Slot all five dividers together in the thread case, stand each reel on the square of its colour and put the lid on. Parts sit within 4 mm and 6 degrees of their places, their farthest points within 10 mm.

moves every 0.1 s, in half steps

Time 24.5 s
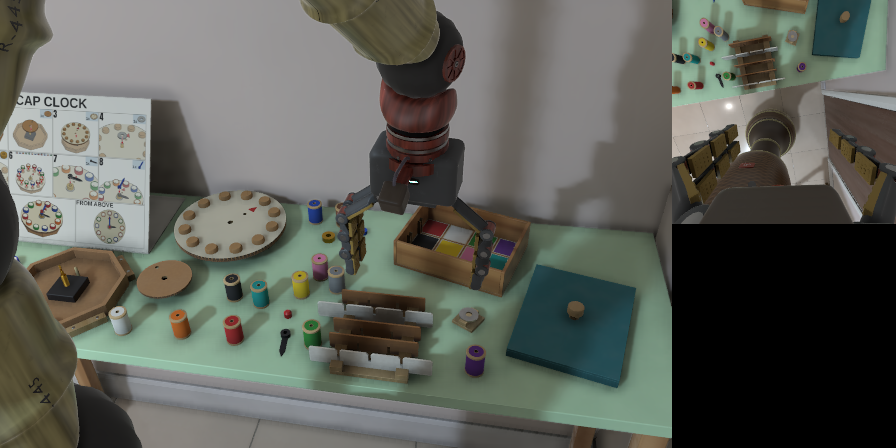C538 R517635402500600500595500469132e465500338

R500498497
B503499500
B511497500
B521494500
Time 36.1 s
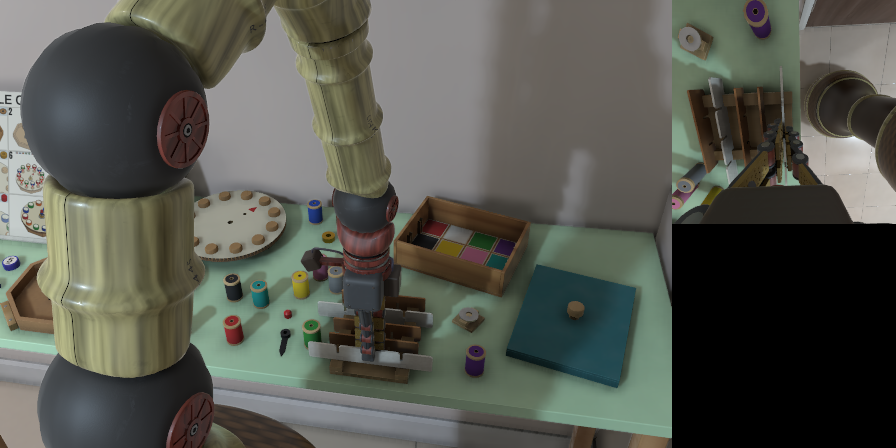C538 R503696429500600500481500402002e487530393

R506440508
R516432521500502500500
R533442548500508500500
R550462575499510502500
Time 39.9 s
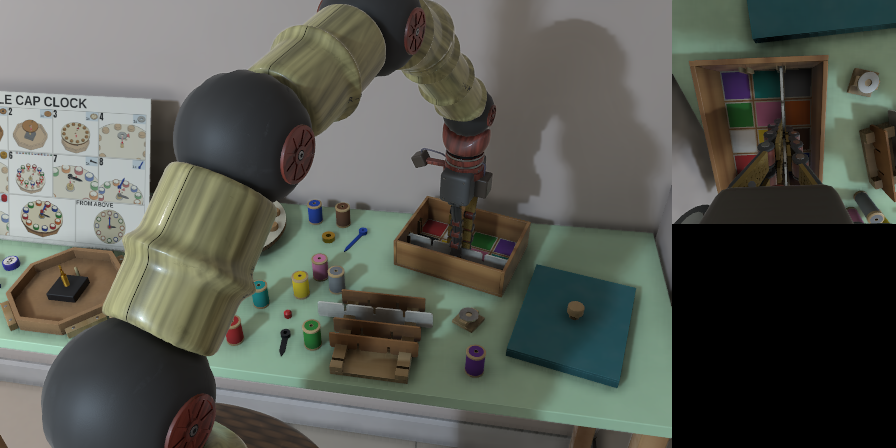C538 R545699493499600500454500411002e506565419

hold
hold
R498498499500500500512
R500496497
hold
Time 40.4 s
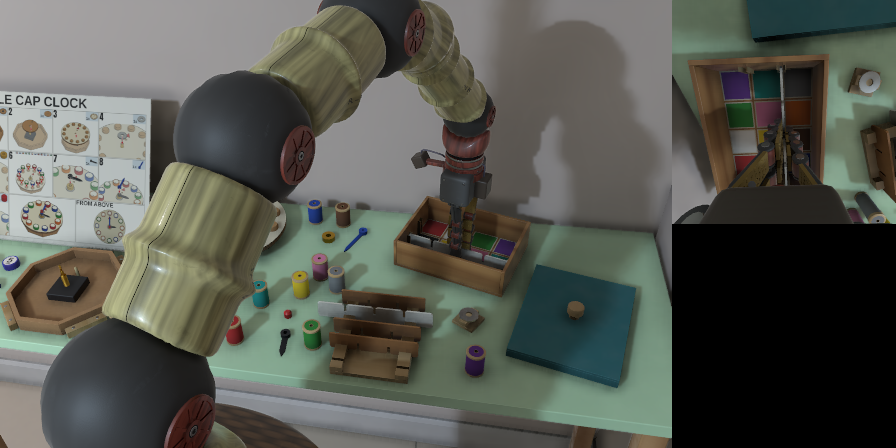C538 R545700493500600500454500411002e506565419

hold
hold
hold
hold
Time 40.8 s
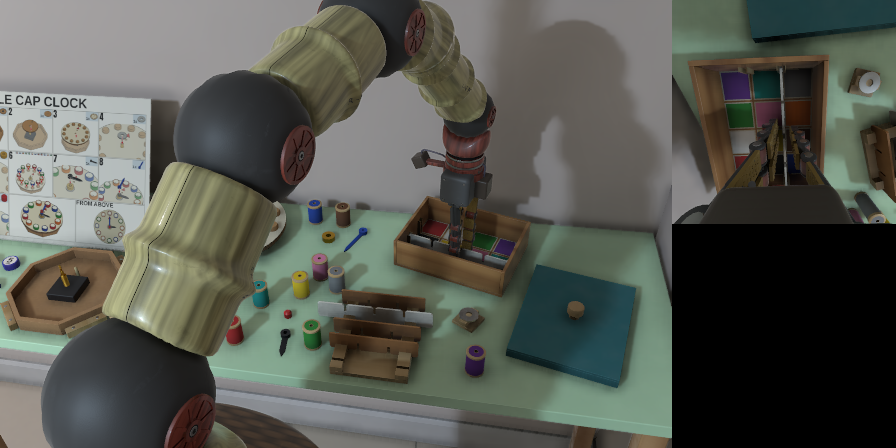C538 R545700493500600500454500411018e506565419

hold
R498496499
hold
hold
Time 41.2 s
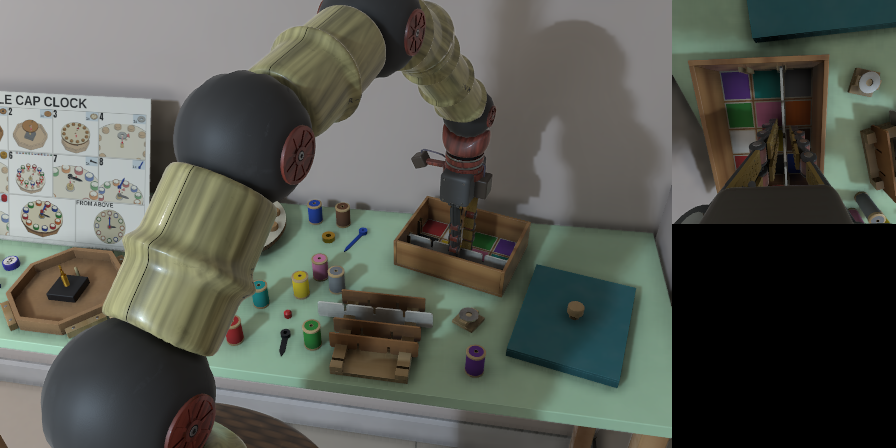C538 R545700493500600500454500411018e506565419

hold
hold
hold
R498480499
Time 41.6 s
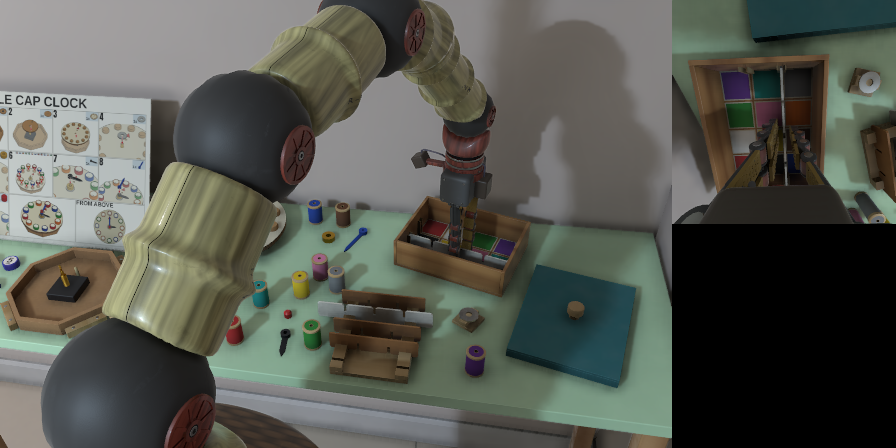C538 R545700493500600500454500411018e506565419

R498462499
R498444499
R495440493
R481442479500496500500
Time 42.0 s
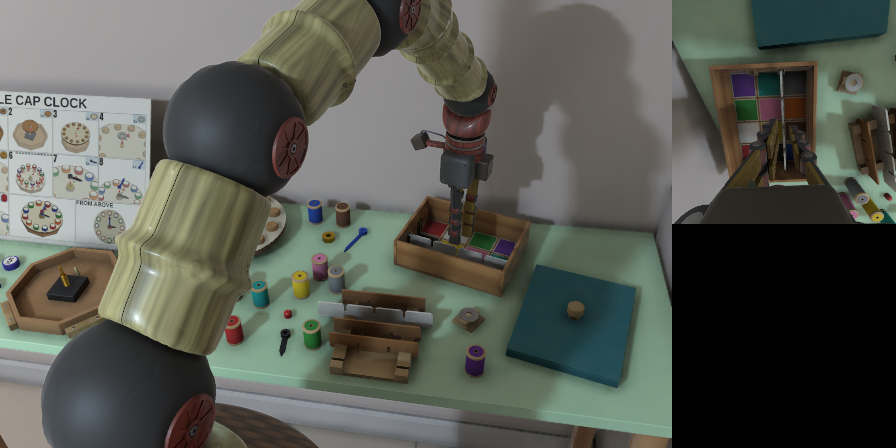C538 R544689493500600501454501411018e504559417

R464452462500492500500
R444472442500488500500
R432492429499486502500
R426506424499484502500
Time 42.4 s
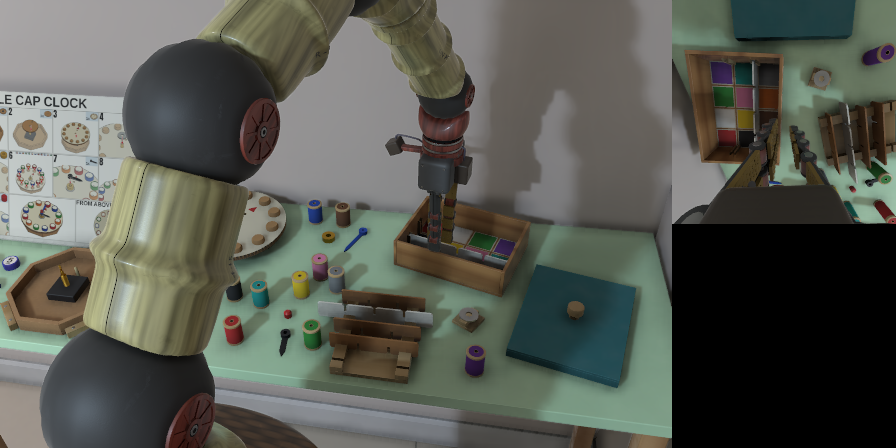C538 R532685480500600501463501407018e498545410

R427508425499484502500
R427508425497484500500
R427508425497484500500
R432508429500484500500
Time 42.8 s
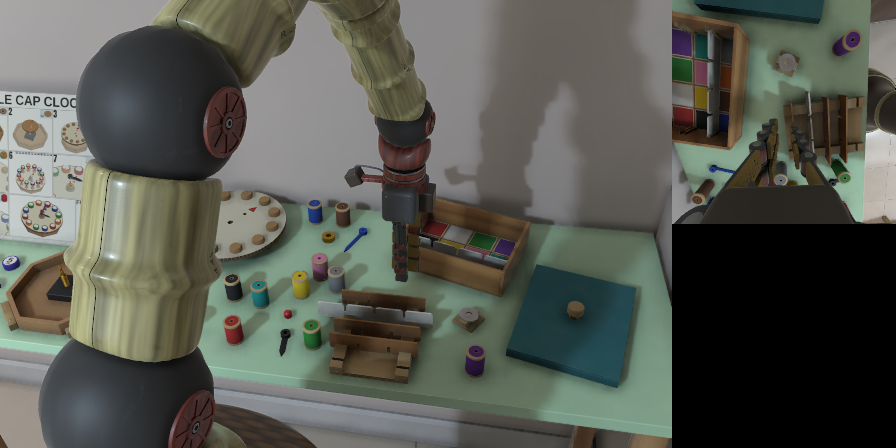C538 R516687464500600500474500403018e491537404

R441506436500486500500
R457504452499490502500
R470502467499494502500
R486500483
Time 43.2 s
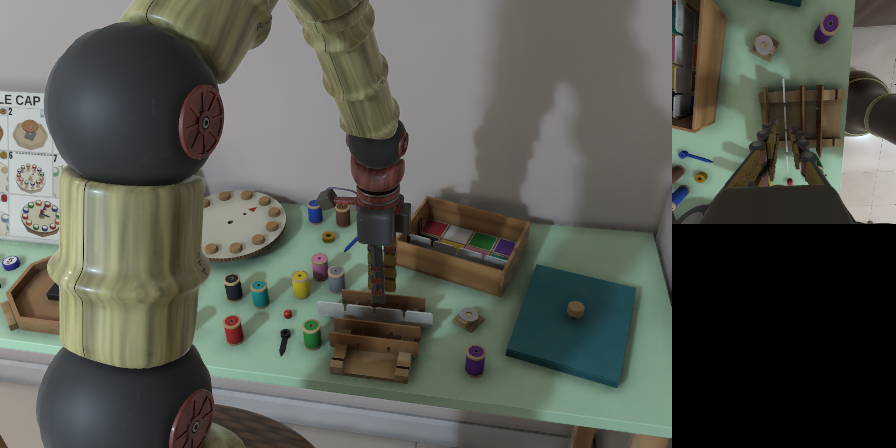C538 R508689455500600501481501402018e486532400

hold
hold
hold
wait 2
R503496497
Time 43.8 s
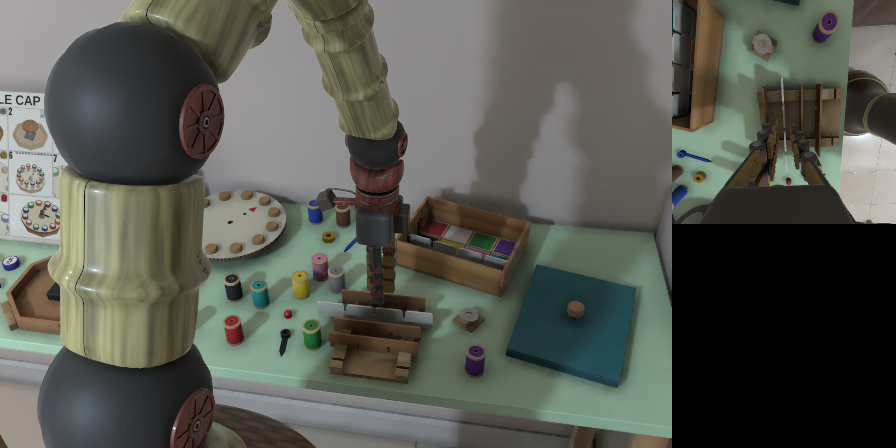C538 R508689455500600500481500402018e486532400

hold
hold
hold
R490514500
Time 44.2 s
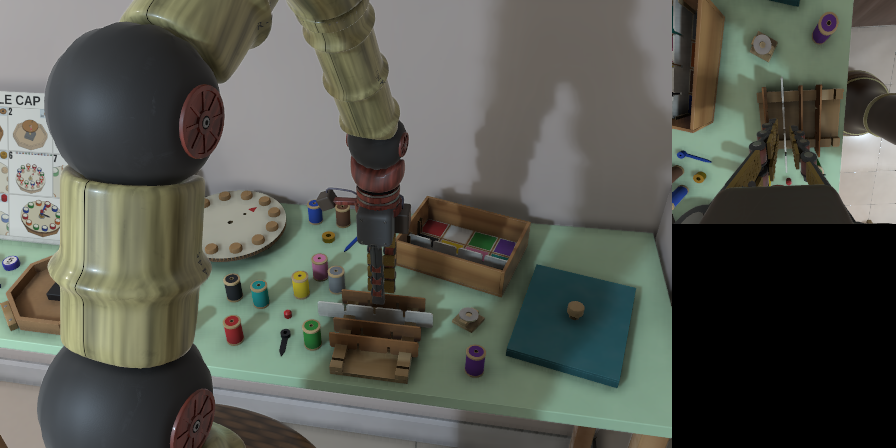C538 R508689455500600500481500402018e486532400

R483532502
R487544500
R496542499500498500482
R498530496
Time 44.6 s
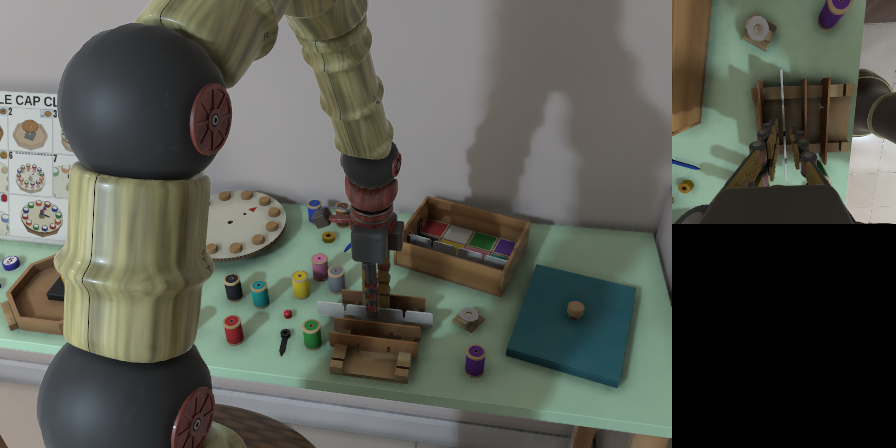C538 R506698455500600500481500402018e486538404

R500514497
R501502498
hold
hold
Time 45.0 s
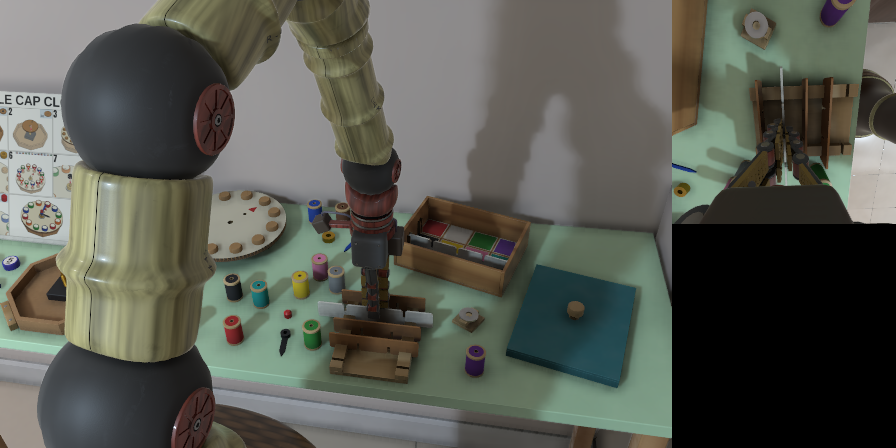C538 R506700455500600500481500402003e487540405

hold
hold
hold
R500488497
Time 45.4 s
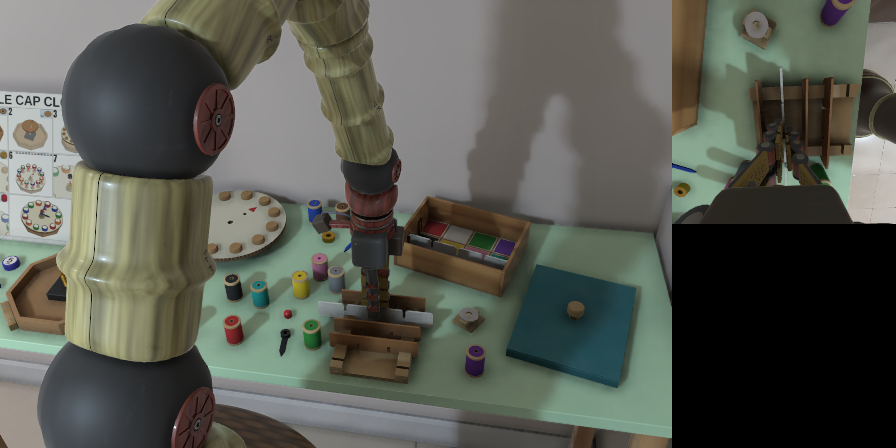C538 R506700455500600500481500402002e487540405

R500478497
R501464498
R501454498
R508438506500502500500
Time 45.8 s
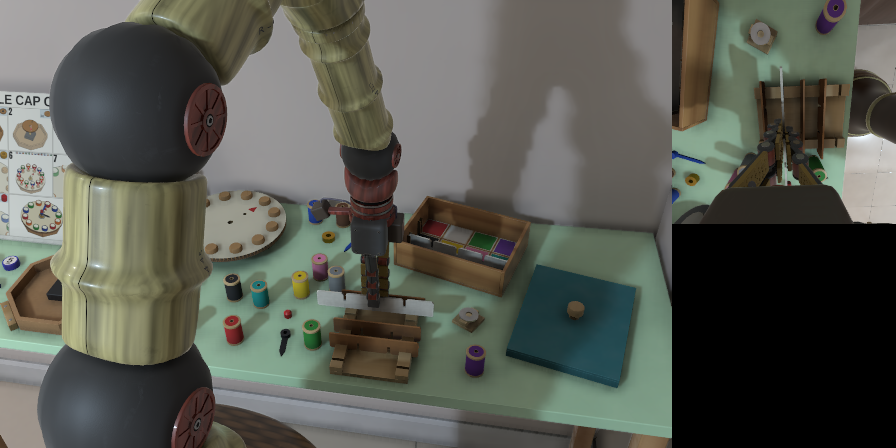C538 R506693455500600500481500402002e486535402

R519430518500504500500
R543442543499508502500
R565464566499512502500
R578486579499514502500
